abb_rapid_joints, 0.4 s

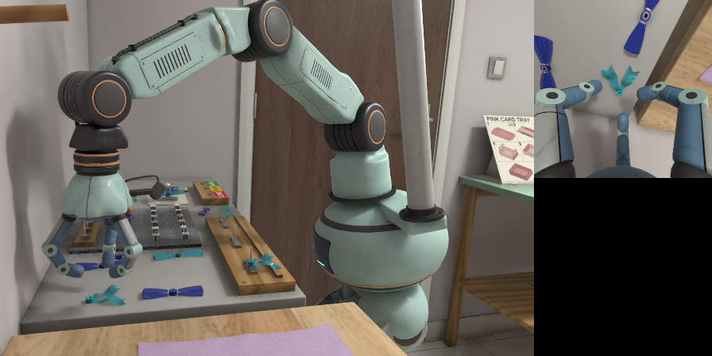R joints -39 46 64 -8 62 -44, 478 397 47, 0 1 -100, 7 100 1, 51, tips 0 -41 144, 26 15 133, -26 15 133. Torso joints 177. Base. Camera 333 1022 314, -15 -97 -19, -99 14 4
MoveAbsJ [-38.6,46.0,63.6,-7.5,61.8,-44.1], vmax, fine, tool0;
g_MoveTo 50.7;
Set_thumb [0.0,-41.0,143.6];
Set_index [25.6,14.7,133.3];
Set_middle [-25.5,14.7,133.2];
Set_torso [176.5];
Set_base [0.0,0.0,0.0];

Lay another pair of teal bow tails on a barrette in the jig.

MoveAbsJ [-38.3,47.0,61.4,-7.4,62.8,-44.6], vmax, fine, tool0;
g_MoveTo 32.1;
Set_thumb [0.0,-25.6,132.9];
Set_index [19.8,12.0,132.5];
Set_middle [-19.7,11.9,132.4];
Set_base [-0.2,0.0,0.0];
